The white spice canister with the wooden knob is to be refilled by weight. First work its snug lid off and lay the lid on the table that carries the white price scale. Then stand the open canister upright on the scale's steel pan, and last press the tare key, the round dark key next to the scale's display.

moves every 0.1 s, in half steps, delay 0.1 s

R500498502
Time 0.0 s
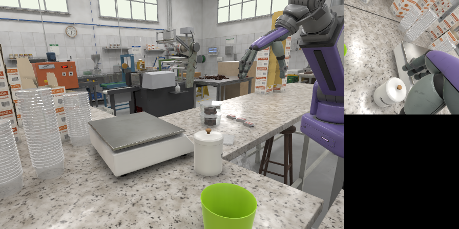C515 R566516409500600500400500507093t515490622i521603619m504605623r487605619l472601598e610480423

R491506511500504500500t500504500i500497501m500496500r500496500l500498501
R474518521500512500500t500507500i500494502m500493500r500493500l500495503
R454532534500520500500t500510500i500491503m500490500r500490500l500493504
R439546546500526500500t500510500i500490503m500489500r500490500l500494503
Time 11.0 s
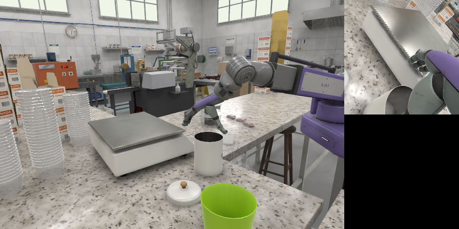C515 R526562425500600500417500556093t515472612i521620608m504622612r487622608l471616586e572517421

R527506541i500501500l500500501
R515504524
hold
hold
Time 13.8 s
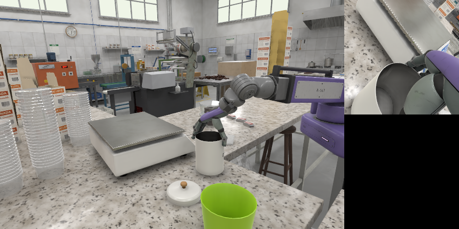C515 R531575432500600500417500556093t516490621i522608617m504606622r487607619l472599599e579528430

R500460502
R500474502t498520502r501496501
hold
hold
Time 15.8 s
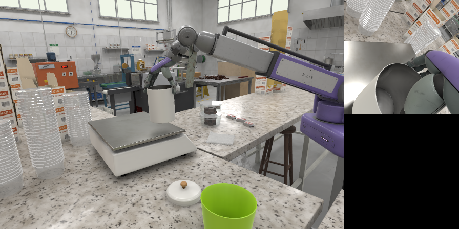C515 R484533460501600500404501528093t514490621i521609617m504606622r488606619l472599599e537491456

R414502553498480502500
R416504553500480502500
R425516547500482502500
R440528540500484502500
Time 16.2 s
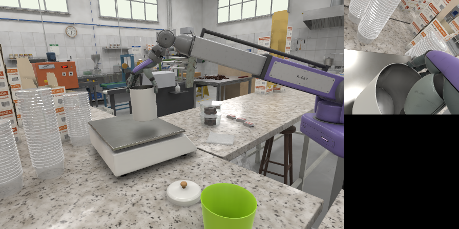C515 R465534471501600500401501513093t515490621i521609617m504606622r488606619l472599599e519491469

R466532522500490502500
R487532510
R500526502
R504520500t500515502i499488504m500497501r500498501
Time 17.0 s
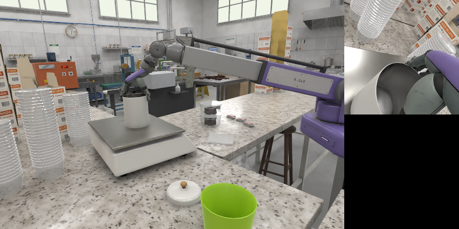C515 R458543475500600500400500507093t515488621i522611616m504607622r488606619l472600599e510499476

Ri500500499m500501499r500501499
Rt500498498i500502498m500503498r500503498l500503498
Rt501493496i500508494m500507496r501508495l500507495
Rt503491495i499505495r500506496l500507495
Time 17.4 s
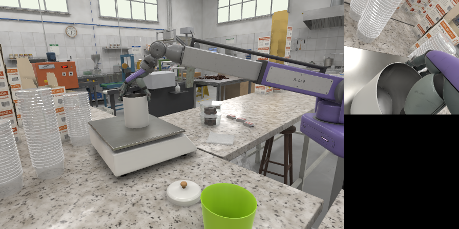C515 R458544475500600500400500507093t515486620i522613615m504609620r487609618l472603598e510499476

R504498501t499495497i499501497r500505497l500506495
Rt499499499i500496500m500502499l500504497
Ri500497502
hold
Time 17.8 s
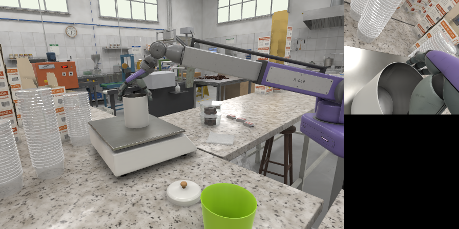C515 R458544475500600500400500507093t515480616i521615612m504615617r488615614l471610592e510499476

Ri500499501
hold
hold
R502474502t500496499i500503498m500504498r500503497l500503497
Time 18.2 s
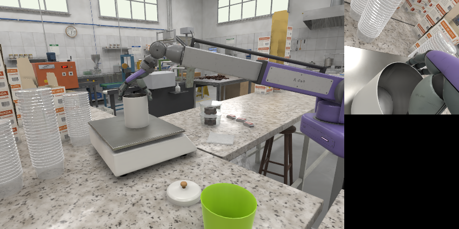C515 R458544475500600500400500507093t515480616i521614613m504615617r488616614l471611592e510499476

R504450503t500493497i500506495m500507495r500506495l499505495
R517432510498498502500t500494498
R533426520499496504500
R561450535499492504500t501498499l500501499
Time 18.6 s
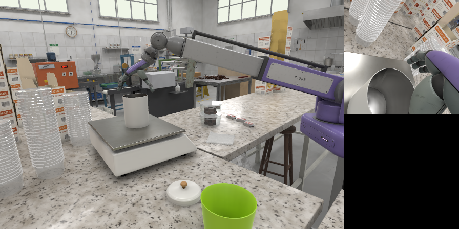C515 R460533477499600500400499506093t514474614i521619609m504621612r488621609l471616587e512491477

R583478550499490506500i500501500
R594494557499490508500
R594496557499490508500
R593498555499488508500
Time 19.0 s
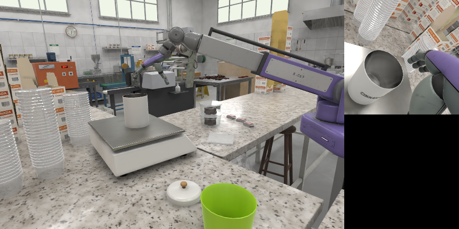C515 R477528487493600499400493499093t515473614i521620608m504622612r488622609l471616586e529488487

R591500555499488506500
R593506555499488506500
R593514555499488508500
R587528552499488508500
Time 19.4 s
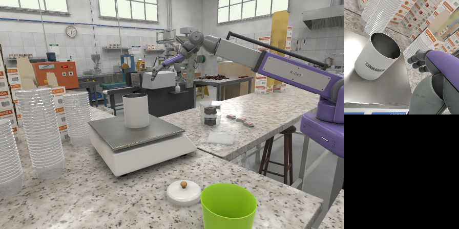C515 R497529498487599498401487490093t515473614i521620608m504622612r488622609l471616586e551491499

R581544551499488506500
R572564544499490506500
R559578535499490506500
R544588527499490506500
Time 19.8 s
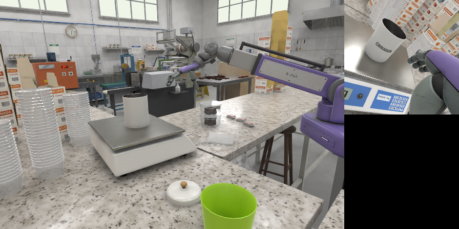C515 R513541508481598496404480482093t515473614i521620608m504622612r488622609l471616586e569502509

R533596520499492504500
R522600513500494504500
R513602506500494504500
R506598503500496504500
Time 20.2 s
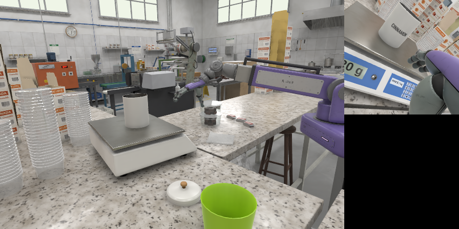C515 R519562511477597494406476476093t515473614i521620608m504622612r488622609l471616586e578521514

R502588502500496502500
R502568502
R502546502500498502500
R502522500
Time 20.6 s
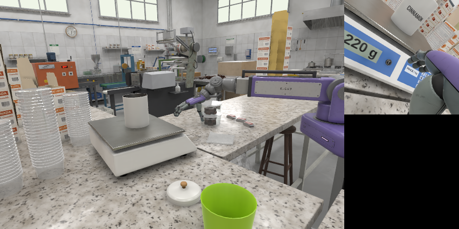C515 R519580512476597493407475474093t515473614i521620608m504622612r488622609l471616586e579537515

hold
hold
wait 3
R502500498
hold
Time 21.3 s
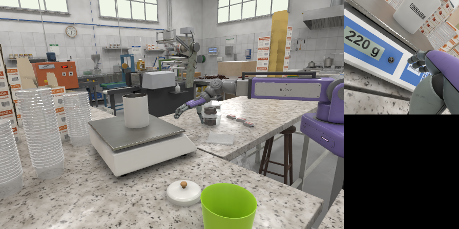C515 R519581512475597493407474473093t515473614i521620608m504622612r488622609l471616586e579540515

hold
hold
Rt505502501i500501499
Rt530521506i502506496m500504499r500502499
Rt556551500i503512492m500513496r498507496l498501499
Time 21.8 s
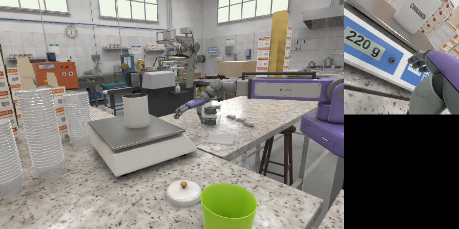C515 R519582511475597493407474473093t518474615i521621608m504622612r488622609l471616586e579540515

Rt560580483i504514489m500520492r497514490l495502498
Rt531594463i504510491m500523486r496516486l492503496
Rt489585457i503507493r497511490l492502496
Rt473552474r498506494l495502497
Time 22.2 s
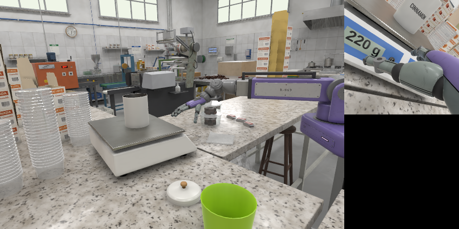C515 R519582511475597493407474473060t586566592i526636597m504646601r484637597l464619584e579540515

Rt483519492i500501499m500501499
Rt491500506i501493507m500483515r500493507l499499501
Rt490491513i502487512m501429526r502459524l501481515
Rt481485516i502478518m501391494r506410512l509442519
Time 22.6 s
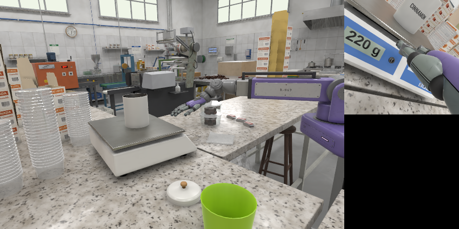C515 R519582511475597493407474473024t561598580i527634598m504640607r483636599l461619583e579540515

Rt474482512i502483513m501404465r508399473l517419495
Rt481488506m501448453r506429452l518431471
Rt490493502i500492504l514465465
Rt497497500m500496488l507490479
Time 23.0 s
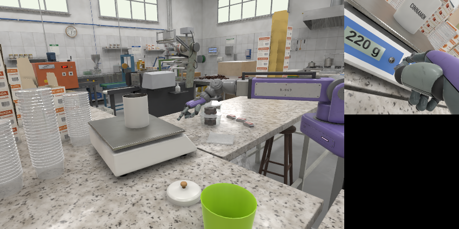C515 R520582511475597493407474473000t534581594i530615614m505531582r491529579l478533579e579540515

Rt499498501m500499495r500499494
R493506495
R480520486t500499500l501500498
R469530478
